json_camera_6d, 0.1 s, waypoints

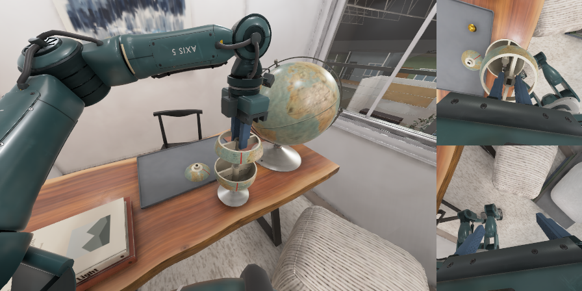R 414 111 173, 0 82 57, 98 12 -17, 110. L 53 -12 370, 1 82 57, 46 51 -73, 23. Base. Head 12 35. Camera 1201, 0 -82 -57
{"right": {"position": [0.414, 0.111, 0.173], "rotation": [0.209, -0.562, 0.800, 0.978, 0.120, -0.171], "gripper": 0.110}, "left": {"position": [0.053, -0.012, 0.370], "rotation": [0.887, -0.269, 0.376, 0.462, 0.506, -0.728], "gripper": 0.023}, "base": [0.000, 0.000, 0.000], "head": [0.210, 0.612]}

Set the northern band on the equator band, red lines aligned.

{"right": {"position": [0.414, 0.111, 0.173], "rotation": [0.209, -0.562, 0.800, 0.978, 0.120, -0.171], "gripper": 0.110}, "left": {"position": [0.053, -0.016, 0.385], "rotation": [0.887, -0.269, 0.375, 0.462, 0.507, -0.728], "gripper": 0.000}, "base": [0.000, 0.000, 0.000], "head": [0.202, 0.610]}
